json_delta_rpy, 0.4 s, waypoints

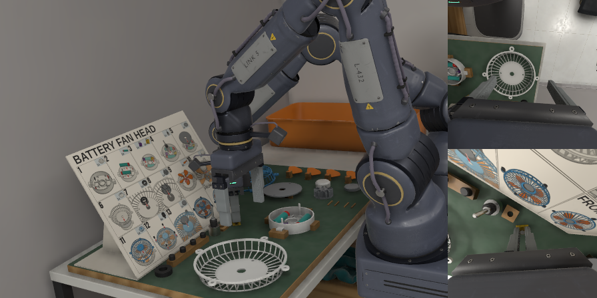R 532 6 39, 0 0 -100, 60 -80 0, 10. L 341 259 186, 0 0 -100, 0 100 0, 110. Base. Camera -223 1109 590, 55 -79 -27, -83 -54 -11

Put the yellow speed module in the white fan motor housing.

{"right": {"position": {"x": -1.8, "y": -0.7, "z": 13.2}, "rotation": {"roll": -0.6, "pitch": 0.0, "yaw": 1.0}, "grip": 0.00}, "left": {"position": {"x": 0.0, "y": 0.1, "z": -0.1}, "rotation": {"roll": 0.1, "pitch": 0.0, "yaw": 0.0}}, "base": {"forward": 0.0, "left": -0.1, "turn_left": 0.0}}
